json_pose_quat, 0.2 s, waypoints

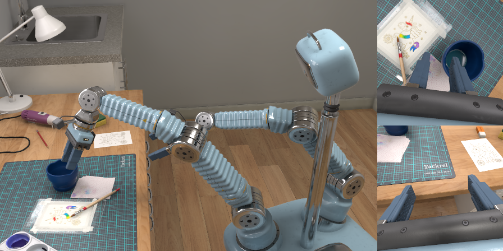R 356 435 67, 40 77 -49, 92 -34 21, 94. L 280 739 131, -4 46 -89, 99 14 3, 36. Camera -893 825 902, 80 -34 -50, -39 -92 0
{"right": {"position": [0.356, 0.435, 0.067], "rotation": [0.207, -0.678, -0.536, -0.458], "gripper": 0.094}, "left": {"position": [0.280, 0.739, 0.131], "rotation": [0.169, -0.632, -0.738, -0.167], "gripper": 0.036}}

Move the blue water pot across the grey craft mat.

{"right": {"position": [0.343, 0.473, 0.058], "rotation": [0.277, -0.693, -0.477, -0.464]}, "left": {"position": [0.288, 0.754, 0.127], "rotation": [0.179, -0.670, -0.698, -0.179]}}
